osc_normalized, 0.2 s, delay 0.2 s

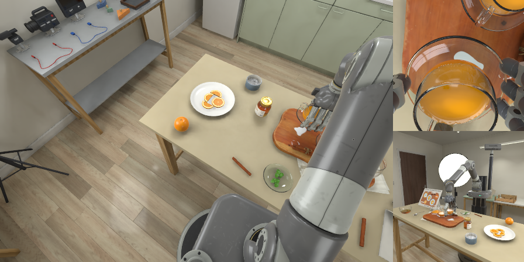R 685 -53 122, -3 0 -100, -99 -10 3, 119, tips 0 -75 176, 30 60 178, 0 67 178, -30 61 178. Base. Head 28 60. Camera 0 188 828, 45 24 -86, 47 -88 0

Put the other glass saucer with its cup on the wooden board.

[0.025, -0.011, -0.155, 0.000, 0.000, 0.000, -0.37, 0.000, 0.000, 0.000, 0.000, 0.000, 0.000, 0.000, 0.000, 0.000, 0.000, 0.000, 0.000, 0.000, 0.000, 0.000, 0.000, 0.000]
